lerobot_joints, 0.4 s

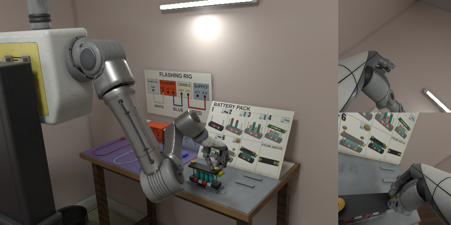R joints -6 32 -21 119 -8 -87 71, 468 -388 103, 0 0 -100, 74 -68 0, 10, tips 16 37 134, 25 61 134, 7 67 135, -12 47 60. L joints -4 47 2 141 -28 -38 146, 514 352 608, 81 -56 17, -47 -80 -36, 104, tips 9 10 133, 25 -112 135, 7 -113 135, -11 -113 131. Torso joints 889. Base. Camera -581 -920 662, 79 56 -27, 56 -82 -6
{"right_j1.pos": -5.7, "right_j2.pos": 31.8, "right_j3.pos": -20.9, "right_j4.pos": 118.9, "right_j5.pos": -7.7, "right_j6.pos": -87.2, "right_j7.pos": 70.5, "right_grip.pos": 10, "right_thumb_x.pos": 16.4, "right_thumb_y.pos": 37.3, "right_thumb_z.pos": 133.6, "right_index_x.pos": 25.4, "right_index_y.pos": 60.9, "right_index_z.pos": 134.3, "right_middle_x.pos": 6.6, "right_middle_y.pos": 67.0, "right_middle_z.pos": 135.1, "right_ring_x.pos": -11.5, "right_ring_y.pos": 46.8, "right_ring_z.pos": 60.2, "left_j1.pos": -4.0, "left_j2.pos": 46.6, "left_j3.pos": 1.9, "left_j4.pos": 141.1, "left_j5.pos": -28.0, "left_j6.pos": -37.7, "left_j7.pos": 145.5, "left_grip.pos": 100, "left_thumb_x.pos": 8.8, "left_thumb_y.pos": 9.9, "left_thumb_z.pos": 133.1, "left_index_x.pos": 24.9, "left_index_y.pos": -112.5, "left_index_z.pos": 134.8, "left_middle_x.pos": 6.5, "left_middle_y.pos": -112.5, "left_middle_z.pos": 135.3, "left_ring_x.pos": -11.4, "left_ring_y.pos": -113.2, "left_ring_z.pos": 131.3, "t1.pos": 889.3, "forward.pos": 0.0, "left.pos": 0.0, "turn_left.pos": 0.0}

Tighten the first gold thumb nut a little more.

{"right_j1.pos": -5.8, "right_j2.pos": 31.8, "right_j3.pos": -20.8, "right_j4.pos": 118.9, "right_j5.pos": -7.6, "right_j6.pos": -87.2, "right_j7.pos": 70.5, "right_grip.pos": 11, "right_thumb_x.pos": 16.4, "right_thumb_y.pos": 36.0, "right_thumb_z.pos": 133.7, "right_index_x.pos": 25.2, "right_index_y.pos": 61.0, "right_index_z.pos": 133.4, "right_middle_x.pos": 6.8, "right_middle_y.pos": 68.1, "right_middle_z.pos": 135.1, "right_ring_x.pos": -11.6, "right_ring_y.pos": 46.9, "right_ring_z.pos": 60.2, "left_j1.pos": -4.0, "left_j2.pos": 46.6, "left_j3.pos": 1.9, "left_j4.pos": 141.1, "left_j5.pos": -28.0, "left_j6.pos": -37.8, "left_j7.pos": 145.5, "left_grip.pos": 100, "left_thumb_x.pos": 8.8, "left_thumb_y.pos": 9.9, "left_thumb_z.pos": 133.1, "left_index_x.pos": 24.9, "left_index_y.pos": -112.5, "left_index_z.pos": 134.8, "left_middle_x.pos": 6.5, "left_middle_y.pos": -112.5, "left_middle_z.pos": 135.3, "left_ring_x.pos": -11.4, "left_ring_y.pos": -113.2, "left_ring_z.pos": 131.3, "t1.pos": 889.3, "forward.pos": 0.0, "left.pos": -0.1, "turn_left.pos": 0.0}
